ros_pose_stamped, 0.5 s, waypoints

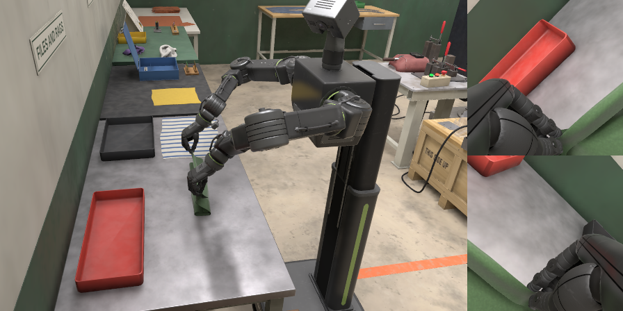R 492 -213 85, -1 -1 -100, 100 -2 -1, 0, tips 13 33 105, 21 41 105, 6 43 106, -9 36 47, -18 35 43. L 495 79 85, -1 0 -100, -100 1 1, 0, tips 13 -32 105, 20 -41 105, 4 -40 106, -9 -36 47, -18 -35 43. Base. Camera 596 1143 822, -17 -85 -49, -98 19 3
right_pose: {position: {x: 0.4916, y: -0.2125, z: 0.0853}, orientation: {x: -0.715, y: -0.699, z: 0.006, w: 0.002}}
right_gripper: {position: 0.0000}
right_thumb: {thumb_x: 0.0128, thumb_y: 0.0329, thumb_z: 0.1053}
right_index: {index_x: 0.0215, index_y: 0.0411, index_z: 0.1052}
right_middle: {middle_x: 0.0057, middle_y: 0.0430, middle_z: 0.1058}
right_ring: {ring_x: -0.0088, ring_y: 0.0358, ring_z: 0.0467}
right_little: {little_x: -0.0183, little_y: 0.0349, little_z: 0.0427}
left_pose: {position: {x: 0.4948, y: 0.0787, z: 0.0846}, orientation: {x: 0.702, y: -0.712, z: -0.003, w: 0.004}}
left_gripper: {position: 0.0000}
left_thumb: {thumb_x: 0.0134, thumb_y: -0.0316, thumb_z: 0.1052}
left_index: {index_x: 0.0196, index_y: -0.0415, index_z: 0.1054}
left_middle: {middle_x: 0.0040, middle_y: -0.0404, middle_z: 0.1058}
left_ring: {ring_x: -0.0089, ring_y: -0.0359, ring_z: 0.0470}
left_little: {little_x: -0.0184, little_y: -0.0353, little_z: 0.0430}
base: {forward: 0.0000, left: 0.0000, turn_left: 0.000}

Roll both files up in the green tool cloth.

right_pose: {position: {x: 0.5373, y: -0.2139, z: 0.0202}, orientation: {x: -0.715, y: -0.699, z: 0.003, w: -0.001}}
right_thumb: {thumb_x: 0.0140, thumb_y: 0.0470, thumb_z: 0.1002}
right_index: {index_x: 0.0183, index_y: 0.0341, index_z: 0.1023}
right_middle: {middle_x: 0.0047, middle_y: 0.0356, middle_z: 0.1018}
right_ring: {ring_x: -0.0086, ring_y: 0.0356, ring_z: 0.0467}
right_little: {little_x: -0.0178, little_y: 0.0345, little_z: 0.0431}
left_pose: {position: {x: 0.5412, y: 0.0786, z: 0.0195}, orientation: {x: 0.702, y: -0.712, z: 0.000, w: 0.002}}
left_thumb: {thumb_x: 0.0141, thumb_y: -0.0464, thumb_z: 0.1002}
left_index: {index_x: 0.0177, index_y: -0.0346, index_z: 0.1030}
left_middle: {middle_x: 0.0042, middle_y: -0.0338, middle_z: 0.1024}
left_ring: {ring_x: -0.0086, ring_y: -0.0356, ring_z: 0.0470}
left_little: {little_x: -0.0179, little_y: -0.0349, little_z: 0.0430}
base: {forward: 0.0002, left: 0.0002, turn_left: 0.000}
